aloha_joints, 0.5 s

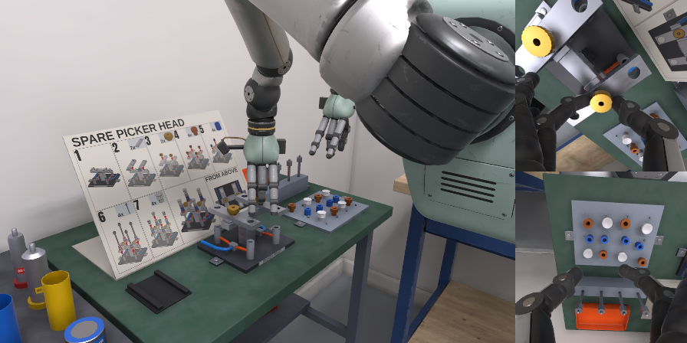R joints 132 50 -132 120 -71 18 55, 463 -295 176, 1 0 -100, -14 99 0, 42, tips 0 -32 145, 23 102 130, 0 29 146, -23 102 130. L joints 122 -1 -130 99 -45 26 -36, 494 -20 114, 0 0 -100, 71 -71 0, 21, tips 0 20 144, 23 -78 145, 0 -19 146, -23 -84 142. Torso joints 761. Base. Camera -47 613 463, 62 -71 -33, -75 -66 2
[2.134, -0.024, -2.277, 1.729, -0.780, 0.448, -0.622, 0.17, 0.000, 0.020, 0.144, 0.023, -0.078, 0.145, 0.000, -0.019, 0.146, -0.023, -0.084, 0.142, 2.311, 0.879, -2.307, 2.086, -1.239, 0.314, 0.956, 0.34, 0.000, -0.032, 0.145, 0.023, 0.102, 0.130, 0.000, 0.029, 0.146, -0.023, 0.102, 0.130, 0.761, 0.000, 0.000, 0.000]

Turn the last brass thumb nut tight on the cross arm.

[2.110, -0.007, -2.245, 1.720, -0.828, 0.438, -0.455, 0.18, 0.000, 0.022, 0.145, 0.023, -0.078, 0.145, 0.000, -0.020, 0.146, -0.023, -0.082, 0.143, 2.311, 0.878, -2.306, 2.086, -1.239, 0.315, 0.956, 0.34, 0.000, -0.031, 0.144, 0.023, 0.103, 0.129, 0.000, 0.028, 0.147, -0.023, 0.103, 0.129, 0.760, 0.000, 0.000, 0.000]
